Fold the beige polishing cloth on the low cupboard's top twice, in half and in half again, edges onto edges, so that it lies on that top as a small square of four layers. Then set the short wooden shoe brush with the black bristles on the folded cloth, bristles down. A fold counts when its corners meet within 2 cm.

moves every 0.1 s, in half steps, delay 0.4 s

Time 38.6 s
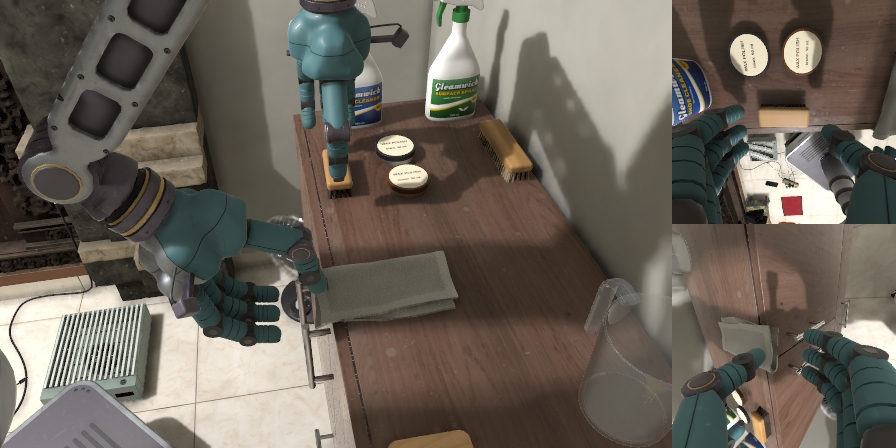C542 R475651384561579510422562494064t500453732i537545735m500545735r463545735e485491372 L491632458499600500510500401131t500581732i537422735m500422735r463422734e423513375

hold
hold
hold
hold
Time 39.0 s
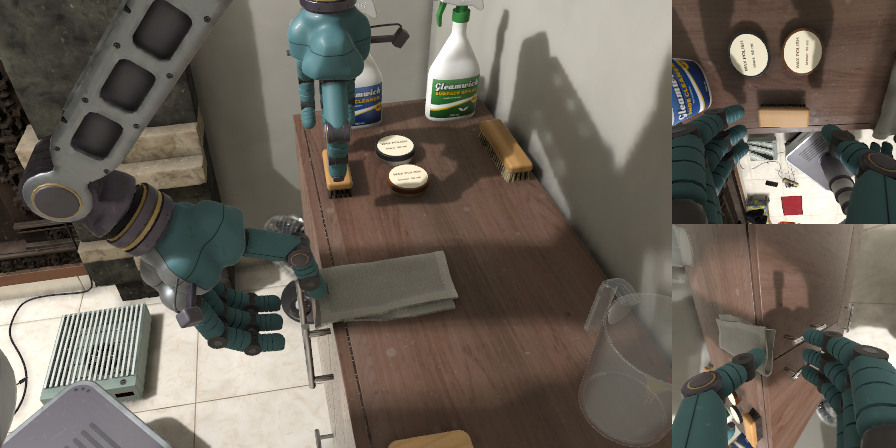C542 R475655384564576510425565488064t500453732i537545735m500545735r463545735e485499376 L491631457499600499511500401131t500581732i537422735m500422735r463422735e423513375

R501498498
L499496497
hold
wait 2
R516494502t500506500i500495500m500496500r500495500
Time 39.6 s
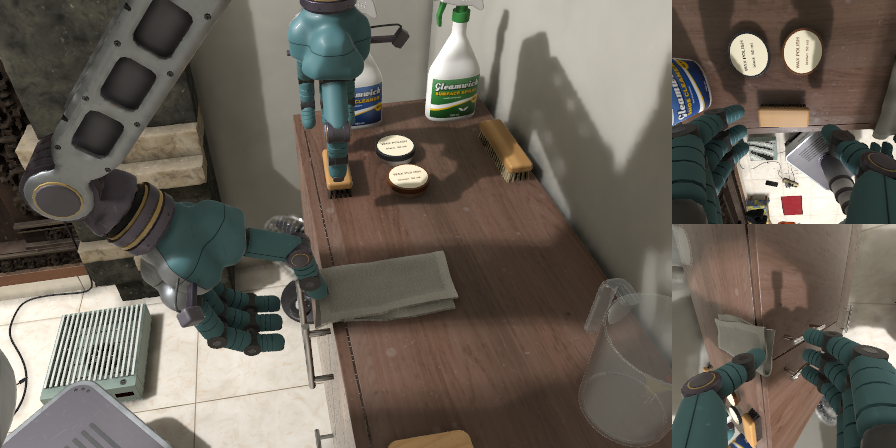C542 R475655384563577510424564488064t500453732i537545735m500545735r463545735e485498376 L491632458499600499511500401131t500581732i537422735m500422735r463422735e423513375

R536492506m500495500r500494500
R541492506t500506500i500495500m500495500
R531492504t500506500i500495500m500495500r500494500
R516488502t500506500i500495500m500495500r500494500
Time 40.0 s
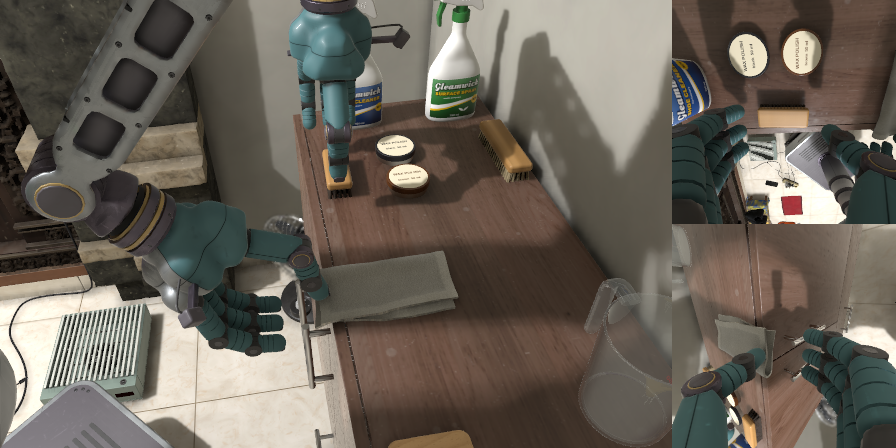C542 R475655383563577510424564488064t500453732i537545735m500545735r463545735e485498376 L491632457499600499510500401131t500581732i537422735m500422735r463422734e423513375

R507488503t500506500i500495500m500495500r500494500
R504486501t500506500i500495500m500495500r500494500
R504488501501500498500t500506500i500495500m500495500r500494500
Rt500506500i500495500m500495500r500494500
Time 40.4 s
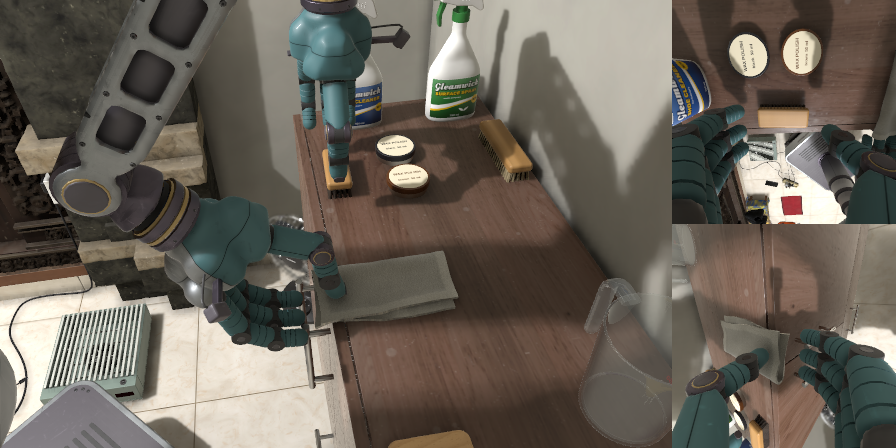C542 R483654385563577510424564488051t500460732i537539735m500539735r463538735e486492372 L491632457499600499511500401131t500581732i537422735m500422735r463422734e423513375

R498494499t500506500i500495500m500495500r500494500
Rt500506500i500495500m500495500r500494500
Rt500506500i500495500m500495500r500494500
Rt500506500i500495500m500495500r500494500
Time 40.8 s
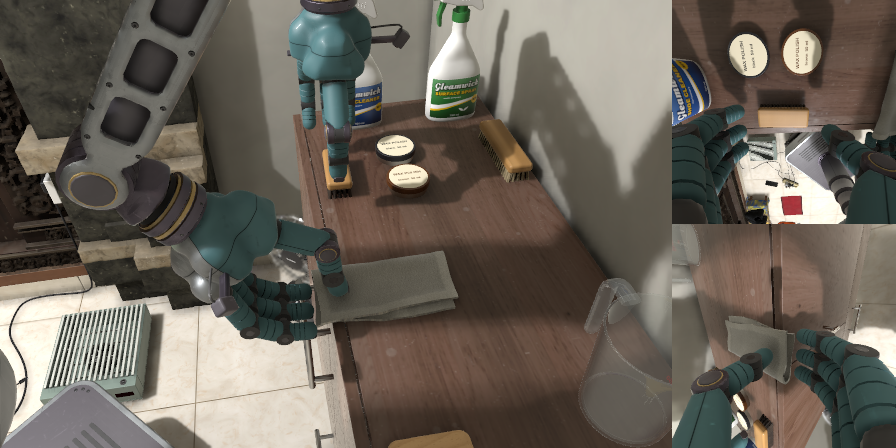C542 R485652385563577510424564488039t500466732i537533735m500533734r463532735e486489370 L491632457499600499511500401131t500581732i537422735m500422735r463422734e423513375

R498498499t500506500i500495500m500495500r500494500
Rt500506500i500495500m500495500r500494500
Rt500506500i500495500m500495500r500494500
Rt500506500i500495500m500495500r500494500
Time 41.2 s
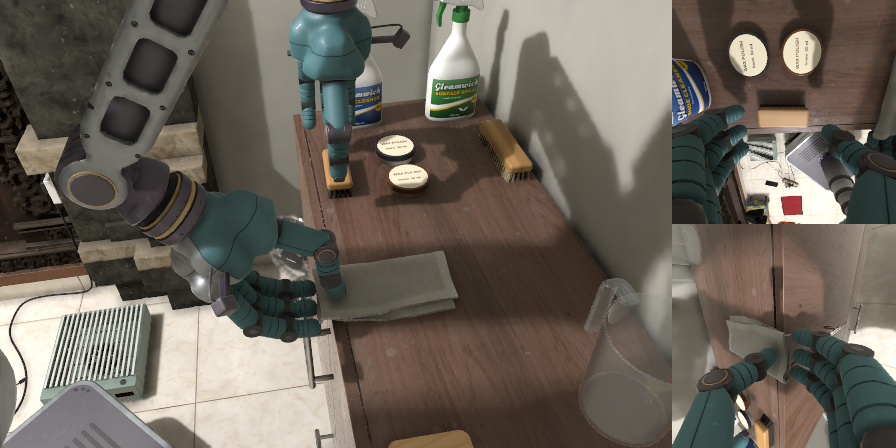C542 R485652385564576510425565488025t500474732i537526735m500527734r463523735e486489370 L491632457499600499510500401131t500581732i537422735m500422735r463422735e423513375

Rt500506500i500495500m500495500r500494500
Rt500502499i500494500m500494500r500494500
Ri500494500m500493499r500494500
R500488500499500504500i500494500m500497499r500494500
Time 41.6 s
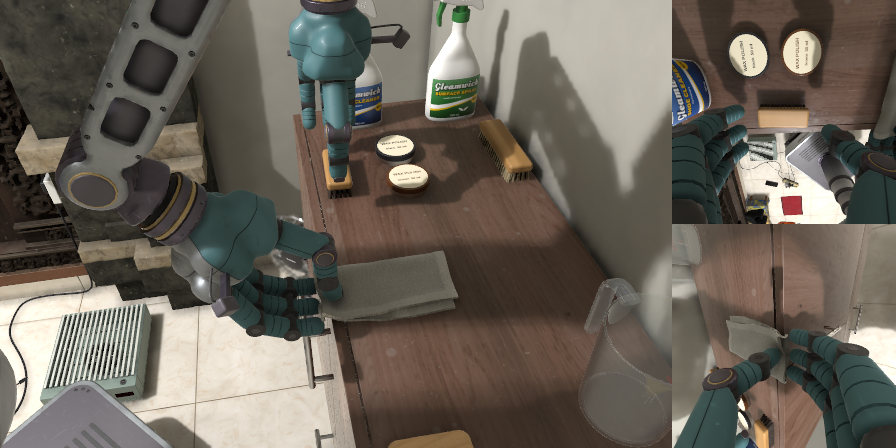C542 R485652385564576510425565488013t500480732i537520735m500521735r463516735e486489370 L491632457499600499511500401131t500581732i537422735m500422735r463422734e423513375

R506470502498500510500i500494500
R514454503498500516500i500494499r500497499
R524446503498500521500i500499500m500496499 L496496499
R533446505497500524500t500505498i500499499m500494498r500497499
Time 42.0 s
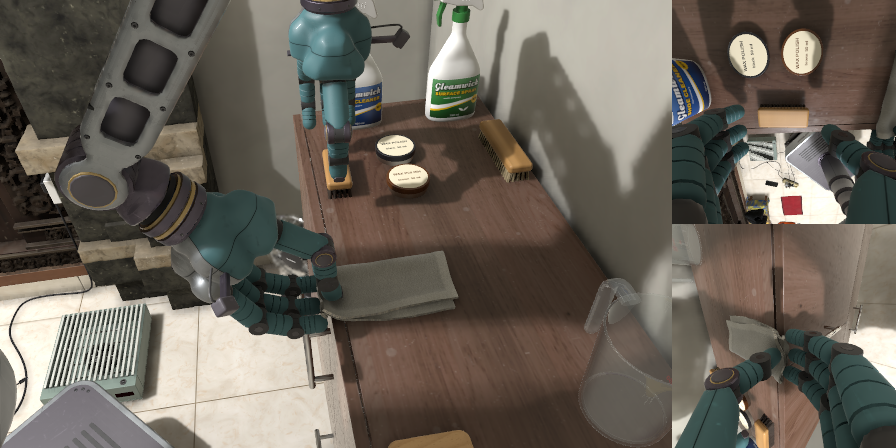C542 R485652385564576510425565488011t500480733i537514735m500520736r463509735e486489370 L491632457499600499511500401131t500581732i537422735m500422735r463422734e423513375

R543452506494500530500t500508497i500499499m500493497r500497499
R547460506494500532500t500509496i500498498m500492497r500496498
R551466508495500533500t500508497i500498499
R544474509497500529500r500499499
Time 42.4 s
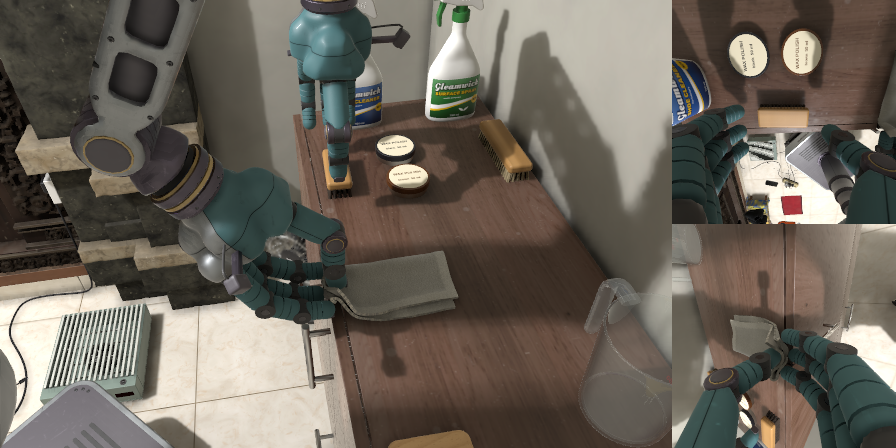C542 R488645385556583509418556487012t500481733i537508735m500520736r463505735e483472361 L491632457499600499511499401131t500581732i537422735m500422735r463422734e423513375

R529482508498500521500
R519488507499500513500 L496496500
R516490504499500508500
R515492500497500507500
